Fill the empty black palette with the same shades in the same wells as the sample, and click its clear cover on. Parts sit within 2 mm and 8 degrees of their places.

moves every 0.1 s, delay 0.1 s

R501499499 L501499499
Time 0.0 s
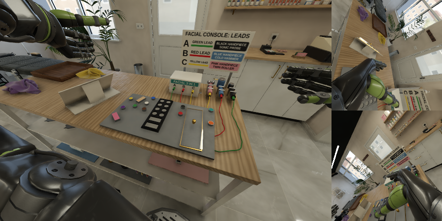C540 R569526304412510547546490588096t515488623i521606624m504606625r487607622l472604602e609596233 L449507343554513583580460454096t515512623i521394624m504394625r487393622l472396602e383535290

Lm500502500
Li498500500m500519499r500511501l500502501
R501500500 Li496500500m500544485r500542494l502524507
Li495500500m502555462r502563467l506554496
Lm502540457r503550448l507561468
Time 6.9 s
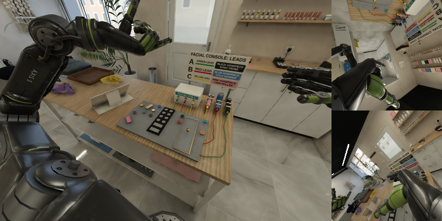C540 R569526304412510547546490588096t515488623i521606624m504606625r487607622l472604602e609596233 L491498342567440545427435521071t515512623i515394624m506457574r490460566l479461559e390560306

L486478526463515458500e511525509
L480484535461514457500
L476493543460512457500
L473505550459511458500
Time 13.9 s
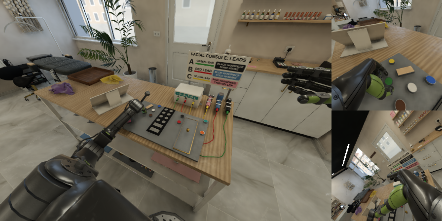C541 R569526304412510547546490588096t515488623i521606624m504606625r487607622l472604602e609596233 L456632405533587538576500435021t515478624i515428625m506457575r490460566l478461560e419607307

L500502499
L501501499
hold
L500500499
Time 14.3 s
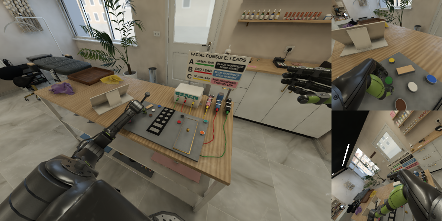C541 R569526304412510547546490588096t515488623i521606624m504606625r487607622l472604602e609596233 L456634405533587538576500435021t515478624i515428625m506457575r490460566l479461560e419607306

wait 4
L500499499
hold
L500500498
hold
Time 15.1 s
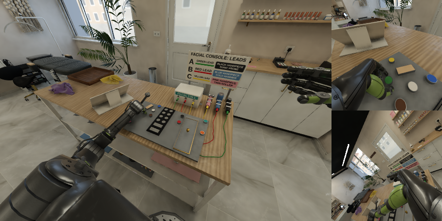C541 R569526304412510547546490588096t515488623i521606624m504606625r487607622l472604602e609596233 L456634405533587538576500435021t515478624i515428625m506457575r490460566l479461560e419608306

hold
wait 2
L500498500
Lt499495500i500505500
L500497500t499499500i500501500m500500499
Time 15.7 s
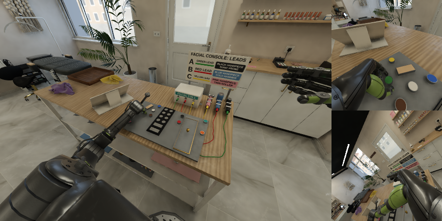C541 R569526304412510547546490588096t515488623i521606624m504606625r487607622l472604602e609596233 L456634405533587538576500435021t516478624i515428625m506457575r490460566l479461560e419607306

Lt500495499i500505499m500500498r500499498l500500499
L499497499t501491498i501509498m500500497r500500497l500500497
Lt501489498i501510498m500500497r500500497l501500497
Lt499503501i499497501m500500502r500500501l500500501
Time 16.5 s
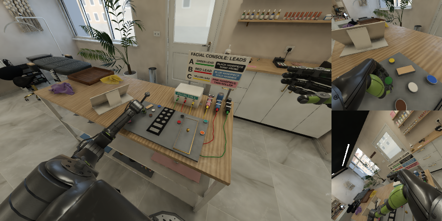C541 R569526304412510547546490588096t515488623i521606624m504606625r487607622l472604602e609596233 L456633405533587538576500435012t515472624i516435625m507457572r490459564l479460558e419607306

L509480492t501490498i501509498m500500497r500500497l500500498
L519481485m500500497r500500497l500500498
L531485477i501510498m500500497l500500498
L540490471m500500497r500500497l500499498e516508501
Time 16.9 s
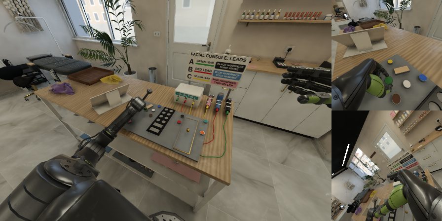C541 R569526304412510547546490588096t515488623i521606624m504606625r487607622l472604602e609596233 L464625399533587538576500435011t515471624i516435625m507457568r490460560l479460554e422608307

L544495468e519510501
L542499469m500500497r500499498l500499498e522512500
L532503476e519510498
L521505485
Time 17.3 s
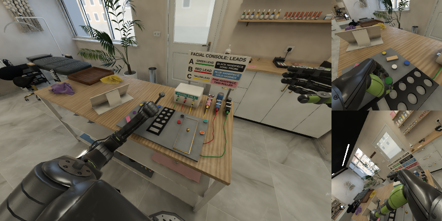C541 R569526304412510547546490588096t515488623i521606624m504606625r487607622l472604602e609596233 L480625388532587538576500435011t515472624i515435625m507457565r490459558l478459552e428611307

L510506492m500499499r499499499l500499499
L503505497
L500503499
Lm500499499r500499499
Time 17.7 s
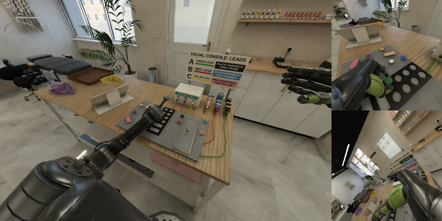C541 R569526304412510547546490588096t515488623i521606624m504606625r487607622l472604602e609596233 L484628385533587538576500435011t515472624i515435625m507456563r490458557l478458551e431614306

L499500499
hold
L500499499
hold
L500499499
L500501499
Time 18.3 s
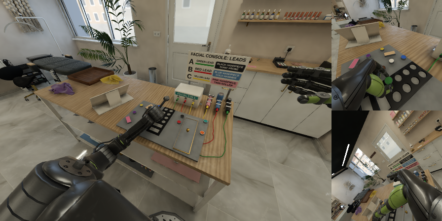C541 R569526304412510547546490588096t515488623i521606624m504606625r487607622l472604602e609596233 L484628385533587538576500434011t515472624i515435625m507455563r490458556l478458551e431614306

L500504499
L500506498
L500505498
L500503499
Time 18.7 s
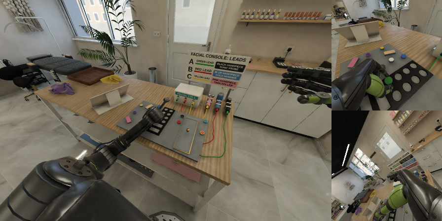C541 R569526304412510547546490588096t515488623i521606624m504606625r487607622l472604602e609596233 L484630385533587538576500434011t515472624i515435625m507455563r490458556l478458551e431614305

hold
L499500499
L499500499
hold
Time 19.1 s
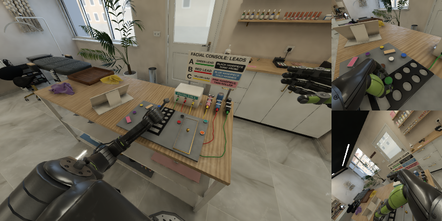C541 R569526304412510547546490588096t515488623i521606624m504606625r487607622l472604602e609596233 L484631385533587538576500434011t515472624i515435625m507455562r490458556l478458551e431615305

hold
L500499499
L500500499
hold
L500500499t500490498i502510497r500499500
L500501500
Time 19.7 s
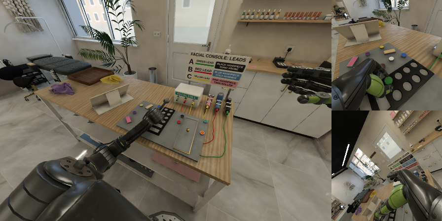C541 R569526304412510547546490588096t515488623i521606624m504606625r487607622l472604602e609596233 L484632385533587538576500435012t515472624i515435625m507455562r490458556l478458551e431615305

L499501500
hold
L500502500t500493498i501507498
Lt500497499i500502499
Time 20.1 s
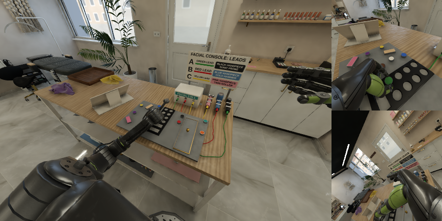C540 R569526304412510547546490588096t515488623i521606624m504606625r487607622l472604602e609596233 L484632386533587538576500434012t515472624i516435625m507455562r490457556l478458551e431615305

L500503499t500501500i500499500
L500502499t500503500i500497500
Lt499504500
L500501500
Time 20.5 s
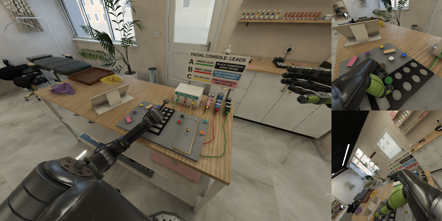C540 R569526304412510547546490588096t515488623i521606624m504606625r487607622l472604602e609596233 L484632385533587538576500434014t516473624i516433625m507455562r490457556l478458551e431615305

hold
Lt499503501
Lt499503501
hold
L500501499t499504501
hold
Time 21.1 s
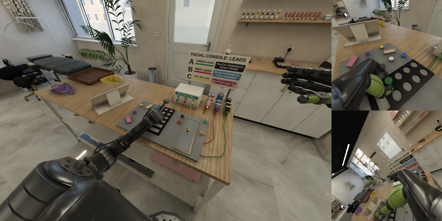C540 R569526304412510547546490588096t515488623i521606624m504606625r487607622l472604602e609596233 L484632386533587538576500435016t516474624i516432625m507455562r490457556l478458551e431615305

Lt498504501
Lt498504501
L500500498
L500494498t498505501
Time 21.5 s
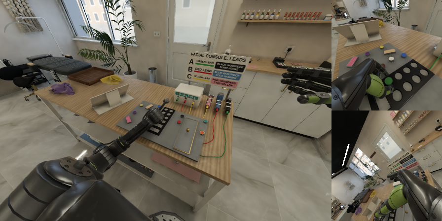C540 R569526304412510547546490588096t515488623i521606624m504606625r487607622l472604602e609596233 L484632386533587538576500435016t516475624i516432625m507455562r490457556l478458551e431615305

L501486498
L504486496t500501500i500499500m500501503r500501502l500501501
L507492493t501498499m500501506r500500504l501502505
L510498490r500501504l500501503
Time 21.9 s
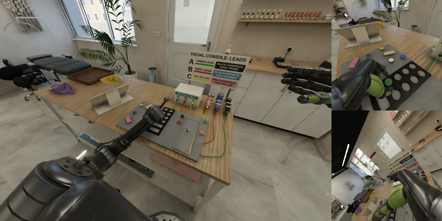C541 R569526304412510547546490588096t515488623i521606624m504606625r487607622l472604602e609596233 L485628384533587538576500434020t514479625i516431625m507456564r490458557l478459552e432615305

L511500490i499499500m500500506l501502503e506502501
L507503493m499500506r500503504l501502503e503501501
L502503497r500502504
L500504499r500501504l500500502
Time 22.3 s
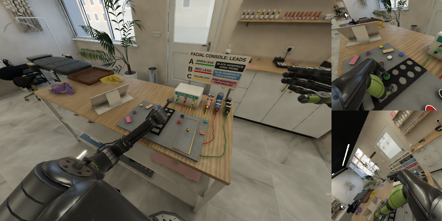C541 R569526304412510547546490588096t515488623i521606624m504606625r487607622l472604602e609596233 L489629381532587538576500435018t515477624i515430625m506456572r490460562l479461557e434615306

L499503500l500500502
Lm500500501r500500502
L499500500l500500501
L498501500
hold
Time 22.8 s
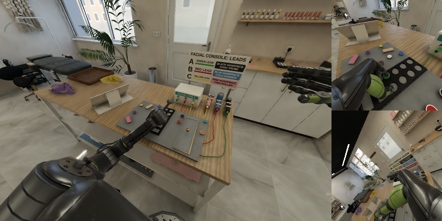C540 R569526304412510547546490588096t515488623i521606624m504606625r487607622l472604602e609596233 L489630381533587538576500434018t515477624i515430625m506456574r490460566l479462559e434616305

L499499500i500499501
L499496500
L495493503
L490492507
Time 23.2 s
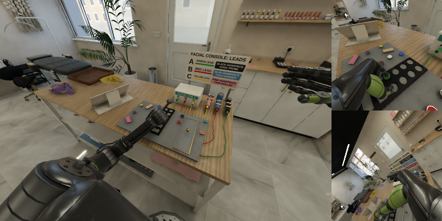C540 R569526304412510547546490588096t515488623i521606624m504606625r487607622l472604602e609596233 L488629382532587538576500435018t515477624i515430626m506456574r490460566l479461559e434615305

L489494508
L491496506
L495497503
L499498500
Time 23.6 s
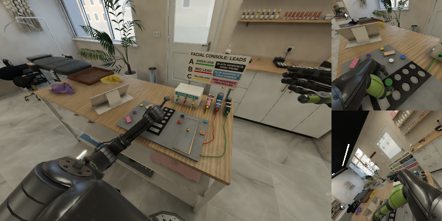C541 R569526304412510547546490588096t515488623i521606624m504606625r487607622l472604602e609596233 L484627385533587538576500434018t515477624i515429626m506456574r490460566l479461559e432614306

L500498499
L500498499
hold
hold
L497494505t500504500i500496499
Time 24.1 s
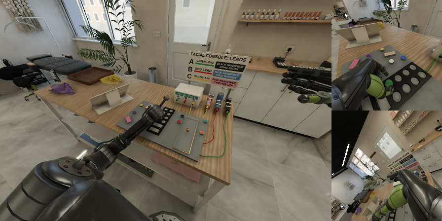C541 R569526304412510547546490588096t515488623i521606624m504606625r487607622l472604602e609596233 L484627385533587538576500434018t515477624i515429626m506456574r490460566l479461559e431614306

L494490512
L489491523
L485495531
L483498535e499487513
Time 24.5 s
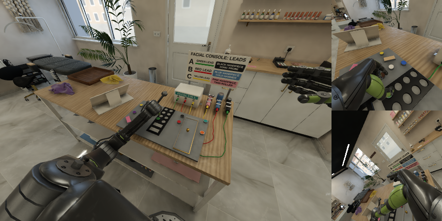C540 R569526304412510547546490588096t515488623i521606624m504606625r487607622l472604602e609596233 L480624393532587538576500435024t515480624i515426625m506456574r490460566l479461559e432612309

L483501535e499487512
L487505528
L491508518
L495507509
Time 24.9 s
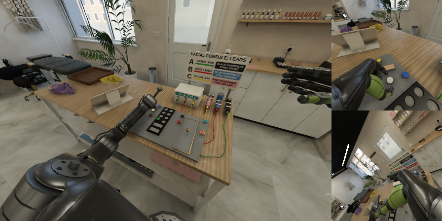C541 R569526304412510547546490588096t515488623i521606624m504606625r487607622l472604602e609596233 L474626407533587537576500435024t515480624i515425625m506456574r490460566l479461559e432607314

L498505502
L500503499
hold
hold
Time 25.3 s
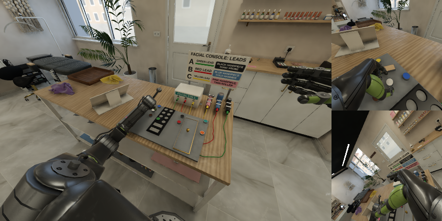C541 R569526303412510547546490588096t515488623i521606624m504606625r487607622l472604602e609596233 L473628409533587538576500435024t515480624i515425625m506456574r490460566l479461559e432607314

hold
L500503501
L499508502t500498500i499503500
L499510502t500496500i500503500r500500499
L499511500t500496500r500499500
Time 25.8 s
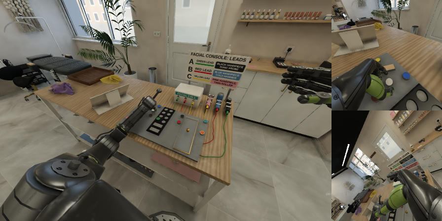C541 R569526304412510547546490588096t515488623i521606624m504606625r487607622l472604602e609596233 L473631410533587538576500435023t515480624i515427625m506456574r490460566l479461559e433608314

L500507499t500490500i500511500
L500503499
Lt500499500i500501500
L500500499t501496499i501503499m500500499r500500499l500499499
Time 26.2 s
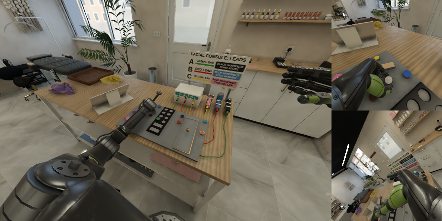C541 R569526304412510547546490588096t515488623i521606624m504606625r487607622l472604602e609596233 L473634410533587538576500435012t515473624i515434625m506456574r490459566l479461559e433608313

Lt501491498i502507498m500500497r500500497l501500497
Lt500490498i501509498l501499497
Lt501489497i501510497m500500497r500500497
Lt500489497m500500497r500500497l501499498
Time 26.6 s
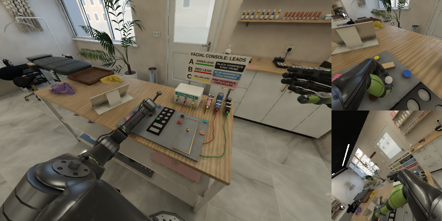C540 R569526304412510547546490588096t515488623i521606624m504606625r487607622l472604602e609596233 L473634410533587538576500435011t515471624i516434625m506456571r490459563l479460556e433608313

L499498500m500500497l500500498
L499492500m500500497r500500497l500500498
L500484498501501500500m500500497l500500498
L506481489501503500500t502491498i501508498m500500497r500500497l500499498
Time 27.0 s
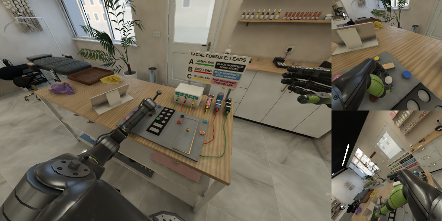C541 R569526304412510547546490588096t515488623i521606624m504606625r487607622l472604602e609596233 L473632410533587538576500434011t514471624i516434625m506456567r490459560l479460554e433608313

L512482479500506500500t501495499i500505499m500500497l500499498
L517487473500507500500t501496500i500503500r499499499l500499499e492502495
L519492470500507500500t501495499i500505499m500499500
L520496469500508500500t501493499i501507499
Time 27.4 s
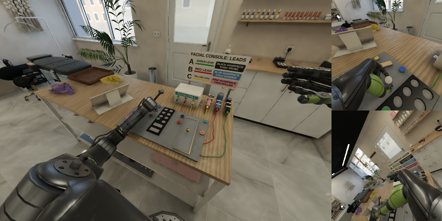C541 R569526303412510547546490588096t515488623i521606624m504606625r487607622l472604602e609596233 L480626399536586535569501427012t515471624i515433625m506456564r490459558l479459552e429609311

L521498469500508500500t501492498i501508498m500499500r500499499
L521500468500508500500t501494498i501507498m500500499
L520501469500508500500t501493498i501508498r500499499
L516504474499506500500t500496499i500504499
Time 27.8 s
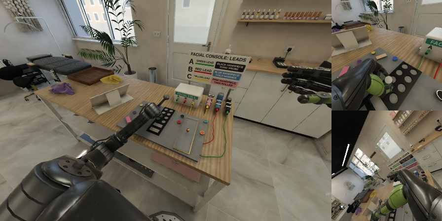C541 R569526304412510547546490588096t515488623i521606624m504606625r487607622l472604602e609596233 L488626387540586531560501420012t515471624i515434625m506455564r490458557l478459552e428612307

L512505481499505500500m500500501r500500501l500500501e498503495
L507505490500503500500m500500502e498501497
L502505497t501496499r500500502e499501498
L500504499
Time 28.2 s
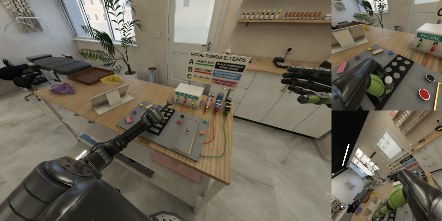C540 R569526304412510547546490588096t515488623i521606624m504606625r487607622l472604602e609596233 L493629380541587528556501417012t515472624i515433625m506456565r490458558l478459553e427613305

hold
hold
hold
L501501499
L502504499
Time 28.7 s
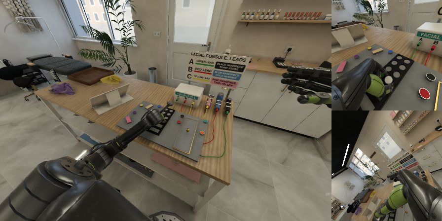C541 R569526304412510547546490588096t515488623i521606624m504606625r487607622l472604602e609596233 L493630380541587528556501417012t515472624i515433625m506456565r490458559l478459553e427614304

L501505499
L500504499t500496499m500500502r500501500l501501501
L500503499
L500502499t500495499i501505499m500500501
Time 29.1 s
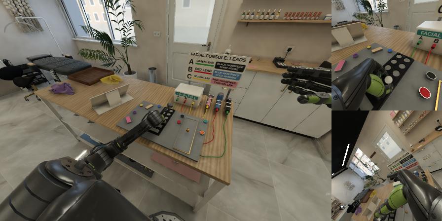C540 R569526304412510547546490588096t515488623i521606624m504606625r487607622l472604602e609596233 L493632380541587528556501417011t516471624i515433625m506456567r490458559l479460554e428614304

L500503499t499495499i501507499r500500499
L500504499i501505499m500500499l500499499
Lt500499500i500502500l500499500
Lt500501500i500499500m500500501r500500501l500500501
Lt500503500i500497500m500500501r500500501l500501501
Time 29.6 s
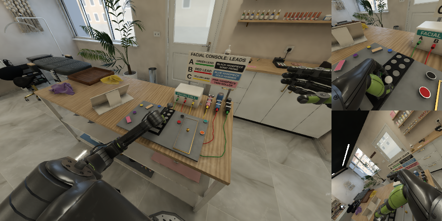C540 R569526304412510547546490588096t515488623i521606624m504606625r487607622l472604602e609596233 L494632381542586528556501417011t516471624i515433625m506456566r490458559l478459553e428615304

hold
L500503499
Li499498500
hold
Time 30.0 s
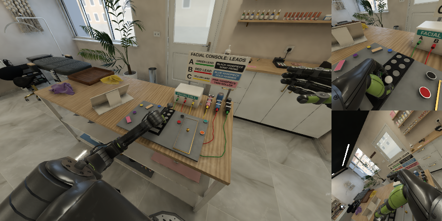C540 R569526304412510547546490588096t515488623i521606624m504606625r487607622l472604602e609596233 L494632381541586528556501417013t517472623i516432625m506456567r490459560l478460554e428615304

hold
Lt498503501i499497501
hold
hold
hold
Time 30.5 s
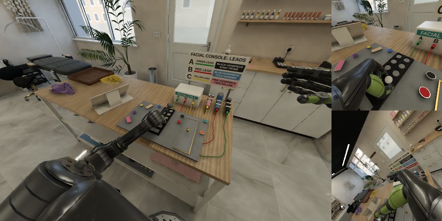C540 R569526304412510547546490588096t515488623i521606624m504606625r487607622l472604602e609596233 L494632381541586529556501417014t517473624i515432625m506456567r490459560l478460554e428615304

Lt498503500i499497500
Lt498498501i500504501m500501507r500501506l501501505
L499504499i500504500
Lt498497500i500505500
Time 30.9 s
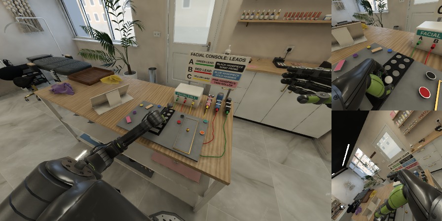C540 R569526304412510547546490588096t515488623i521606624m504606625r487607622l472604602e609596233 L494632381541586529556501417013t516473624i515432625m506456569r490459561l478461555e428615304

Lt499498499
Lt499494498i501508498m500499499r500500499l500500499
Lt499489497i501512497m500500497r500500497l500500497
Lt499488497m500500497l501500497
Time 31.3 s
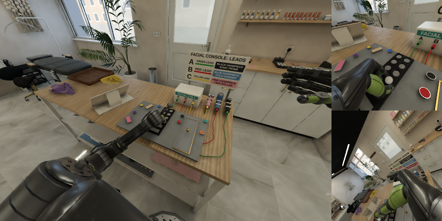C540 R569526304412510547546490588096t515488623i521606624m504606625r487607622l472604602e609596233 L493632381541586529556501417012t517472624i515434626m506457573r490460565l479461559e428615304

Lm500500497r500500497
Li502511497m500500497r500500497l501499498
L500505498m500500497l500500498
Lt500494499i501507499m500500499r500500499l500500499
L500504498t500499500i500501500m500500502r500500501l500501501
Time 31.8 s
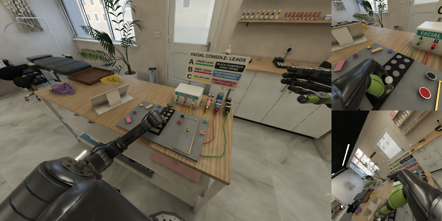C540 R569526304412510547546490588096t515488623i521606624m504606625r487607622l472604602e609596233 L493632381541586529556501417010t517471624i515435625m507457568r490460560l479461555e428615304

L500503499t499502500i499498500r500500502
L500503499t499504500i499496500
hold
L500502499
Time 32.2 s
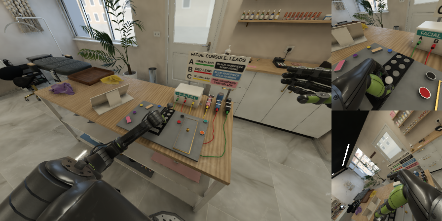C540 R569526304412510547546490588096t515488623i521606624m504606625r487607622l472604602e609596233 L494632381541586529556501417013t517474624i515433625m507457570r490460562l479462556e428615304

Li499496500
Lt499503500
Lt500501500i500495500
L499499499
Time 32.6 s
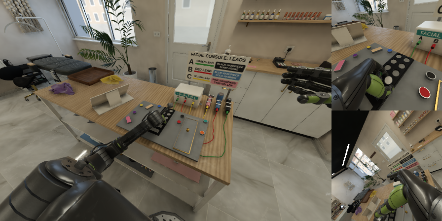C540 R569526304412510547546490588096t515488623i521606624m504606625r487607622l472604602e609596233 L494632381541587528556501417016t516476624i515433625m507457570r490460562l479462556e428615304

L499493499t500499500i499495501
L504486497t500504500i499490501m500500501r500500501l500500501
L515482493500501500500t499505500i500495500m500500502r500500502l500500502
L527484487499502501500i500499500m500500503
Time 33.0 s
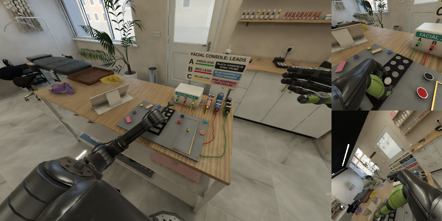C541 R569526304412510547546490588096t515488623i521606624m504606625r487607622l472604602e609596233 L497628379541587528555500417024t516479624i515423626m507457571r490460563l479462557e431614305

L538488483499503501500r500500502l500500502e529501510
L544491481500503501500i500502500r500500502e534502509
L544494481500503501500m500500501e537502506
L544496480499503501500l500499501e538501504
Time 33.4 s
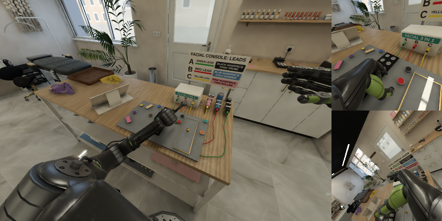C541 R569526304412510547546490588096t515488623i521606624m504606625r487607622l472604602e609596233 L514624371541588525552501414025t515481624i515425625m507457574r490460566l479462559e445615309

L544497480499503501500
L544498480499503501500
L544499481499503501500
L544501481499503501500
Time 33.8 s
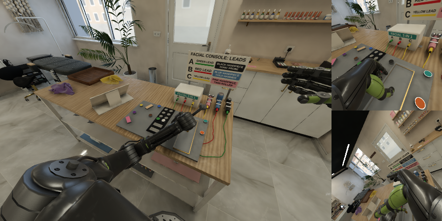C541 R569526304412510547546490588096t515488623i521606624m504606625r487607622l472604602e609596233 L534624363540589522548500412025t515481624i515425625m507457574r490460566l478461559e462615309

L544503480500503501500e536495497
L538505482500503501500e530494496
L527506487e522496495
L516507492500501500500
